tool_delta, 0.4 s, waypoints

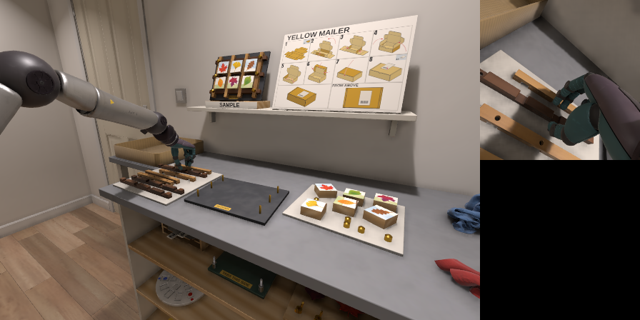R -238 287 862, 5 99 9, 49 -11 87, 28, tips 15 25 124, 23 68 125, 6 68 125, -10 40 66, -22 39 60. Base. Camera 1153, 0 30 96, 100 1 0

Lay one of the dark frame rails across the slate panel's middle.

R520505496500500500501t500500500i500501500m500499500r500500501l500500500 B500500500
